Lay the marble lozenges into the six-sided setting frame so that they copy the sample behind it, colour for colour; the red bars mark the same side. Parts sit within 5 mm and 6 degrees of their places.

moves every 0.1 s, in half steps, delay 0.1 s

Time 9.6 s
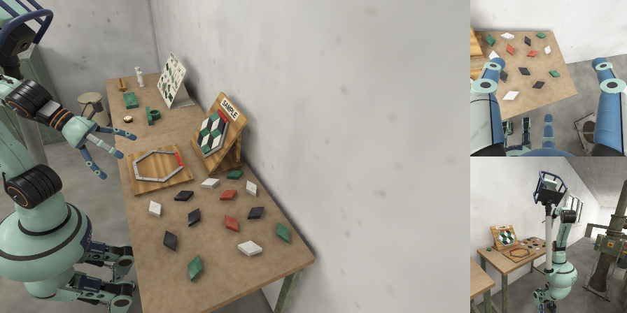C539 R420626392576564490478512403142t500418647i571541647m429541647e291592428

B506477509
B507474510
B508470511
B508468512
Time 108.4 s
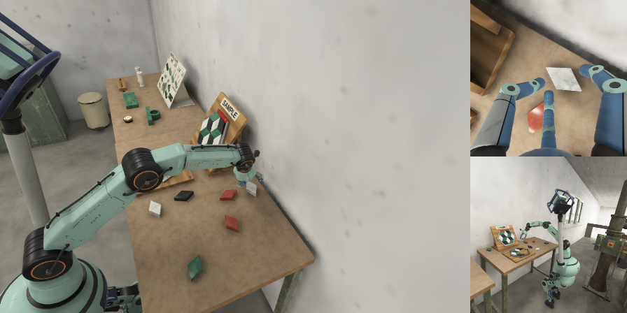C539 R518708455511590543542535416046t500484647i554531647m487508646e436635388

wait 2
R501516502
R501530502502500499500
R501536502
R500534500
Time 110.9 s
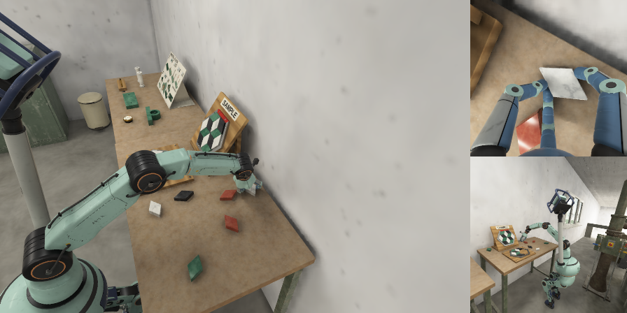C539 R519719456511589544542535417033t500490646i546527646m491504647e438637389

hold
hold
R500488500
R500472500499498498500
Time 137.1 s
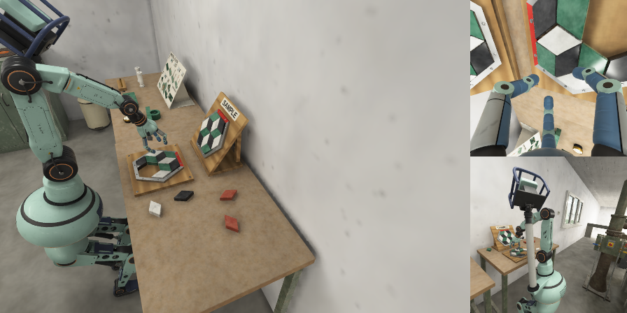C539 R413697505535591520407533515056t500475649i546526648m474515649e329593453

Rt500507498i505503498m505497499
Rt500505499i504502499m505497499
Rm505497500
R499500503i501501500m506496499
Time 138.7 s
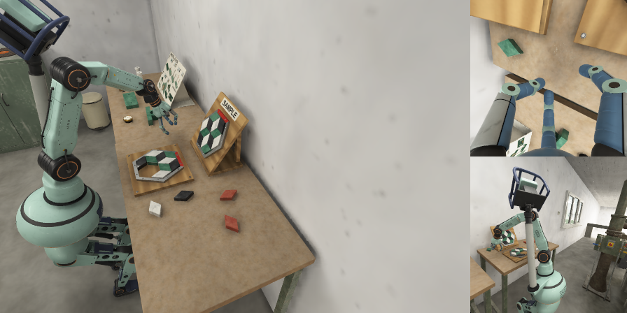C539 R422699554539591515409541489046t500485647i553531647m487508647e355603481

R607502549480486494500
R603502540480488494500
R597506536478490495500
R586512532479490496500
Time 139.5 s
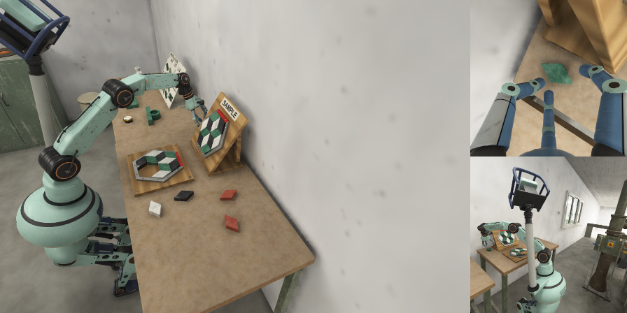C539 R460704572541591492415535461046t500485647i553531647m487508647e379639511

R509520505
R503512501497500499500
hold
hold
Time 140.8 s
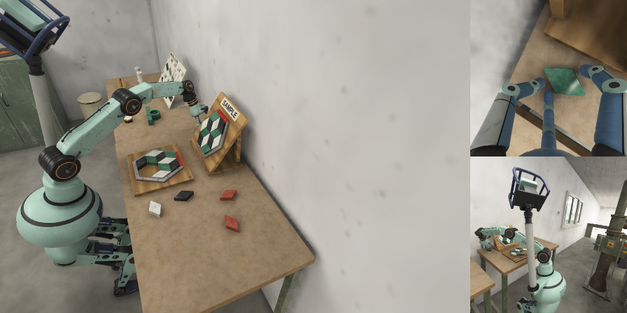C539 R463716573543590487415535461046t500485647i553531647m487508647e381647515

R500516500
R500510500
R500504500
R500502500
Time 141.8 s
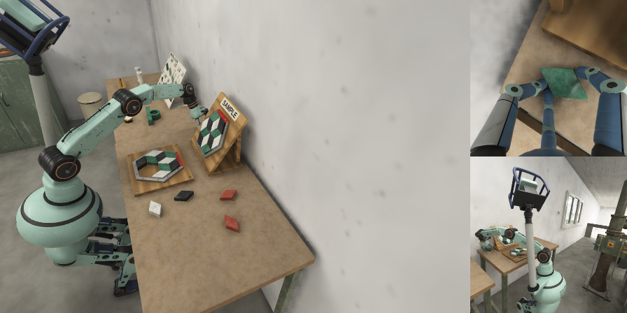C539 R463719573543590487415535461036t500489647i547528647m489506647e382648515

Rt500503500i491495500
Rt500504499i490494500m504498499
Rt500504498m505498498
Rt500505497m507499497
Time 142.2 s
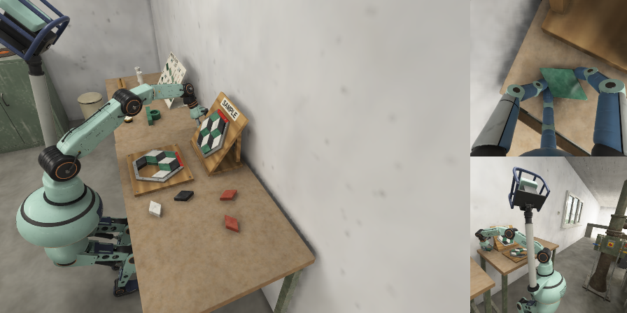C539 R463719573543590487415535461034t500490647i546527647m490505647e382648515

Ri491493500
Rt500504497m507501497
hold
hold
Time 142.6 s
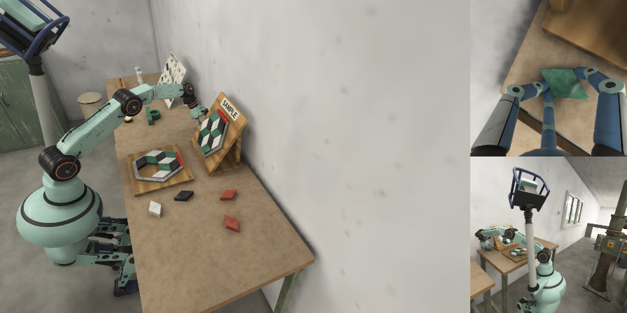C539 R463719573543590487415535461032t500491646i547527647m492505646e382648515

hold
R500484500
R497466499
R485442496506506499500
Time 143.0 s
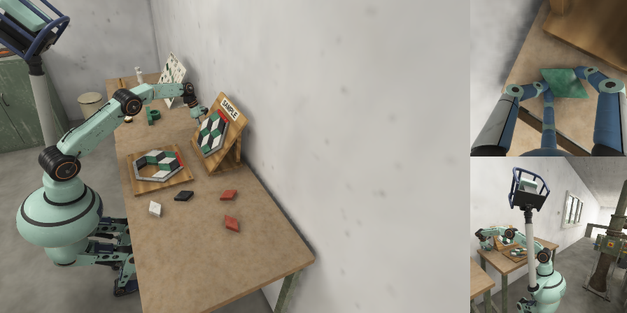C539 R463717573543590487415535461032t500491645i548527647m493505646e381648515

R468428492512512497500
R443442486513516494500
R420468478513518494500
R404486470514518496500
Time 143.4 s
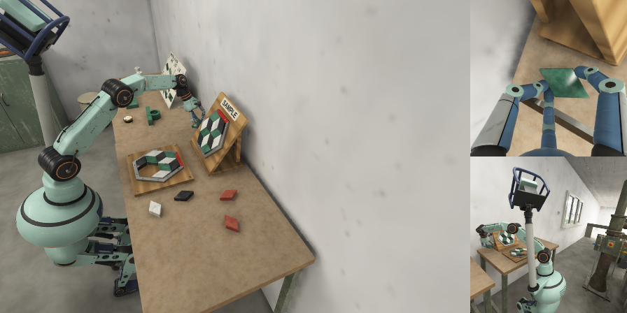C539 R454705571545589491413541472032t500491645i548526647m493505646e376634510

R398494462513520499500
R397498450512522501500
R402500441510522502500
R408500427510522502500
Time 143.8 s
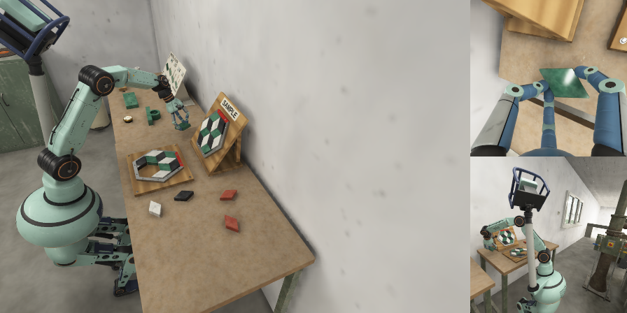C539 R429703560545589493411545492032t500491645i548526647m493505646e361612496

R418500418506524504500
R434500405505524507500
R449500396503524507500
R467498390501526508500
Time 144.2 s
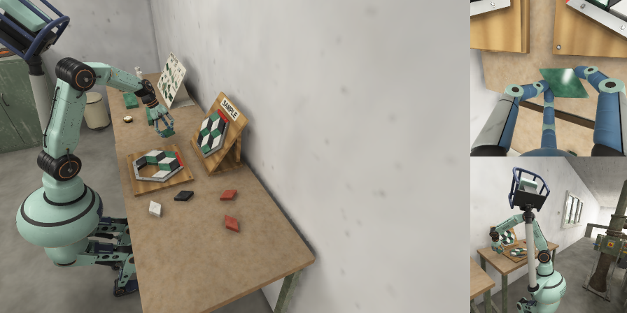C539 R415704543543590491410543508032t500491645i548526647m493505646e354604484

R480498386497526508500
R487500383495526509500
R492500383495528509500
R496498382491528510500
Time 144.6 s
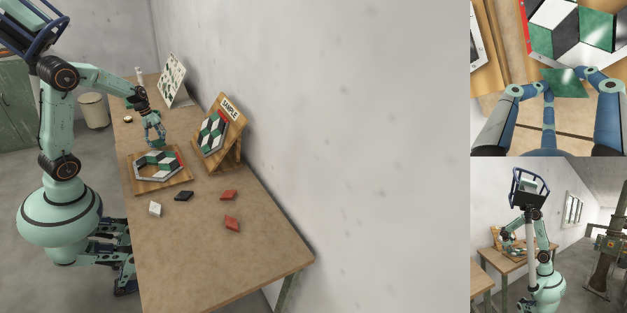C539 R410704514534592482412538528032t500491645i548526647m493505646e346597467

R496498383490528511500
R496500383487528510500
R495500386485528511500
R496502397484526509500
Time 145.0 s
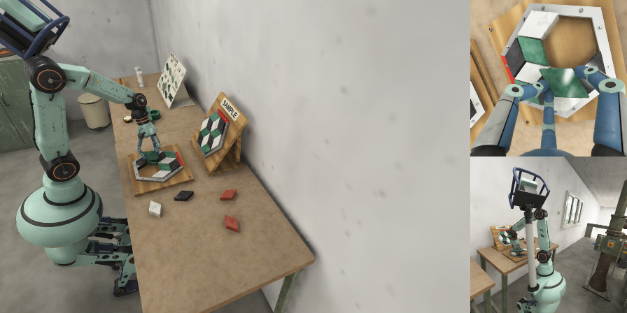C539 R408704492524593471416535541032t500491645i548526647m493505646e343595462

R496506412484524509500
R499510435485518506500
R500512456489512505500
R500510476493506503500
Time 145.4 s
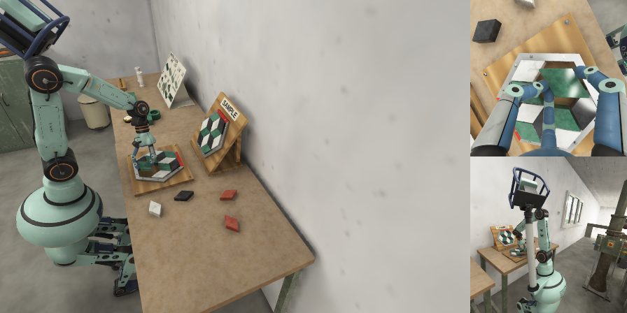C539 R407706473513590459421535551032t500491645i548526647m493505646e342595461

R500506491496504502500
R501502497
hold
hold
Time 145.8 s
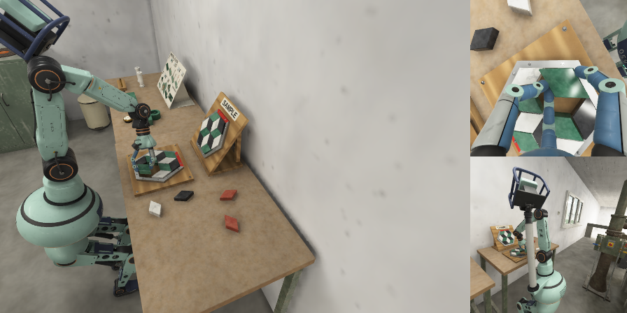C539 R407707472512590458422535552032t500491645i548526647m493505646e343595461

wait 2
R498502501499502503500
R496506502499504503500
R496506502
R496506502501504502500
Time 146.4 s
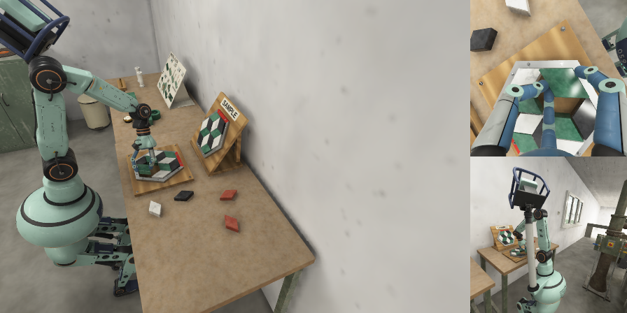C539 R407708472510590457423534553032t500491645i548526647m493505646e345596462

R498510501
R500514500
R500516500498500501500
R500516500
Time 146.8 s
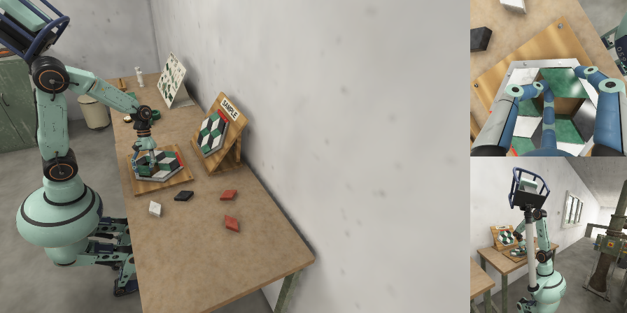C539 R406710472509590457423534554032t500491645i548526647m493505646e346596463

R500514500498498505500
R499510498
R499506498499500503500
R498504496
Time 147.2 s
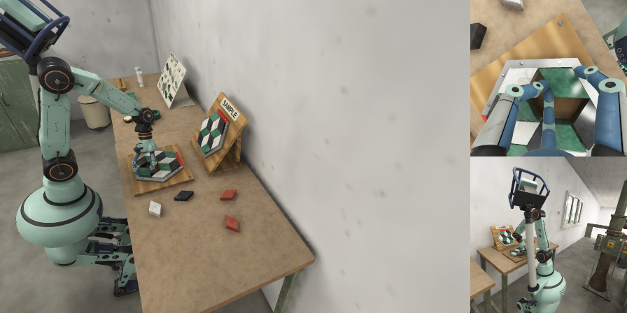C539 R406713472507589456422532553032t500491645i548526647m493505646e349597465

hold
hold
hold
Rt500494500i507504500m496502500
Rt500495499i509505499
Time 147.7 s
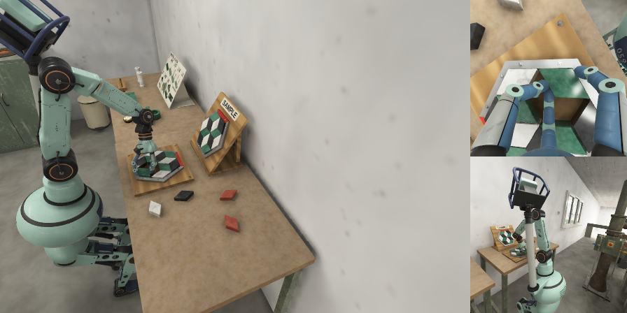C539 R406713472507589456422532554032t500491645i548527647m493505646e349597465

Rt500495499i510506499m496503500
Rt500498500i505503499m496503500
Rt500499501i499500500m497502500
R500502500t500500502i497499500m498500501
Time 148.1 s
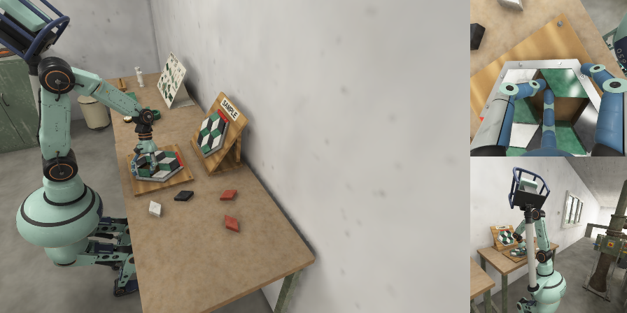C539 R406713472507589456422532554047t500486644i557532647m488508646e349597465

Rt500499502
hold
hold
Ri499500500
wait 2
R500474500
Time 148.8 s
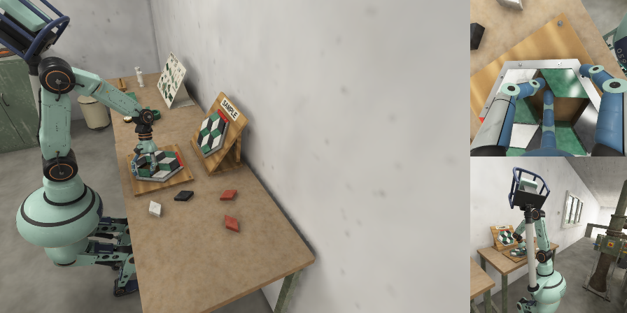C539 R406713472507589456422532553046t500485647i554531647m486508647e349597465

R500452500
R498466501
R500490500
hold
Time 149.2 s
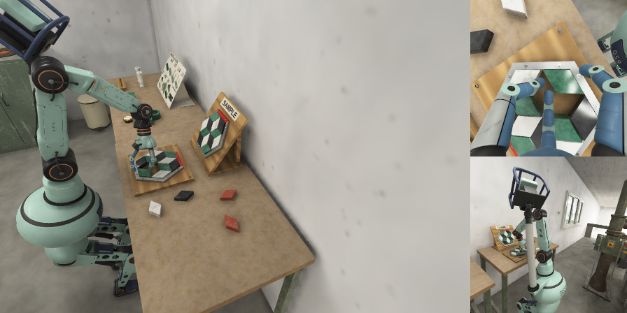C539 R406707472507589456422532553046t500485647i554531647m486508647e345596463

R500500500
R498498501t500487500i478487501m487508500
R500486500t500474500i482489500m478513500
R502474495501502497500
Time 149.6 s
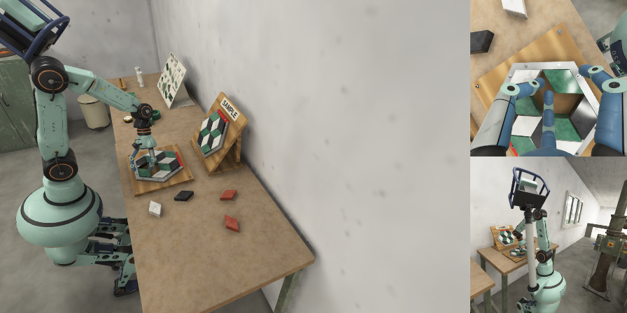C539 R406706472507589456422532553047t500478647i544525648m481511647e345596462

R511468467509510485500
R522468436516520471500
R527480414520528467500
R531492403526534469500
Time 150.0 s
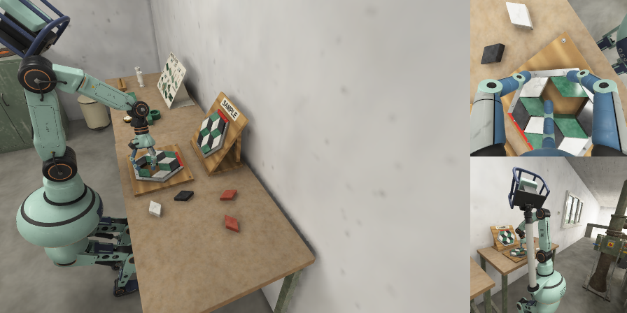C539 R409700462515591462433538564066t500459647i536520647m465520647e333593457

R533496402527536477500
R533498402528536485500
R535500401531536495500
R537502401530538504500
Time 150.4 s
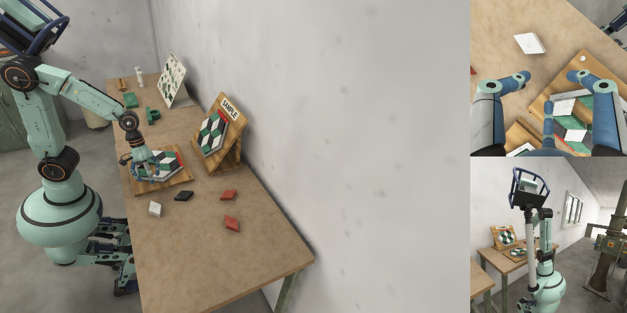C539 R416700442520596478459528587066t500459647i536520647m464520647e332594460

R534512408528538514500
R529522422525534517500
R519528450518524516500
R510528474513518514500
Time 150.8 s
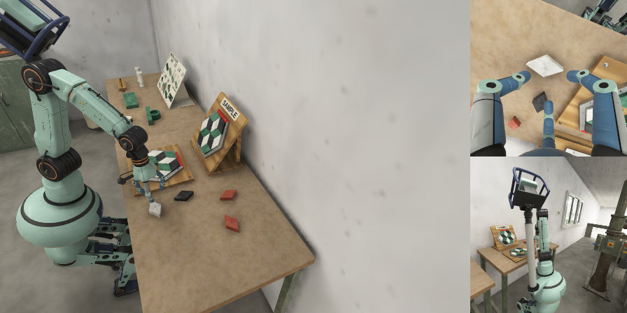C539 R423703424507600495482506598066t500459647i536520647m464520647e351597456

R504520489507510510500
R503512497502504505500
hold
hold
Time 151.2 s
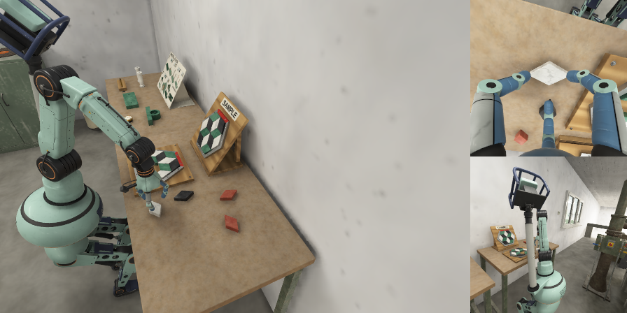C539 R423707422500600500488500599066t500459647i536520647m464520647e356599453

hold
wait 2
R497516499500502500500
R495532498
R497536499500502500500
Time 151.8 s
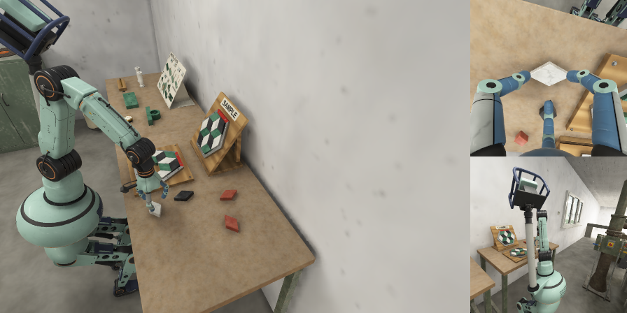C539 R423708422500600500489500599066t500459647i536520647m464520647e357599453

R500534500
R500530500
R500522500
R500516500
